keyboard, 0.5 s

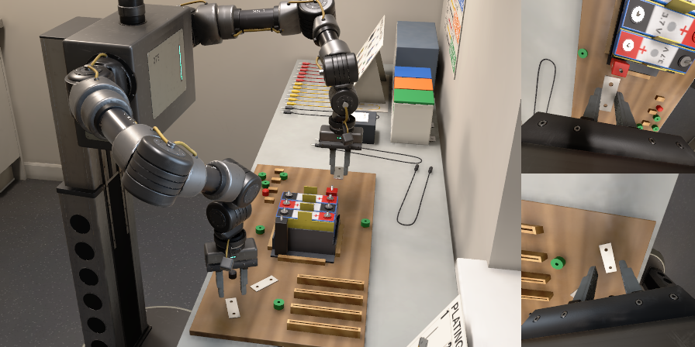R -70 939 1186, 0 100 0, -98 0 -18, 39. L 207 847 1582, 0 100 1, -99 0 17, 24. Base. Camera 1009, 0 48 88, 100 1 0

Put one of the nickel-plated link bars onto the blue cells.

L> a19 f7 s46 x24
